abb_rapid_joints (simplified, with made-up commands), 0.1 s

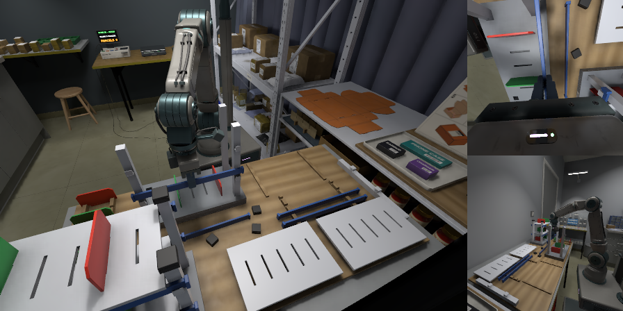R joints 29 9 2 104 0 67 -111, 446 -201 982, 0 0 -100, 99 -10 0, 5. Torso joints 391. Base. Camera 881 -273 1420, -70 33 -63, 44 90 -1
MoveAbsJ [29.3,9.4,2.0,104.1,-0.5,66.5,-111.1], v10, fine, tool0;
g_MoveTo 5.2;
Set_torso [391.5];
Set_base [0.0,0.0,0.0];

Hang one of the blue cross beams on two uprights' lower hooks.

MoveAbsJ [29.3,9.4,2.0,104.9,-0.5,65.8,-111.2], v40, fine, tool0;
g_MoveTo 0.0;
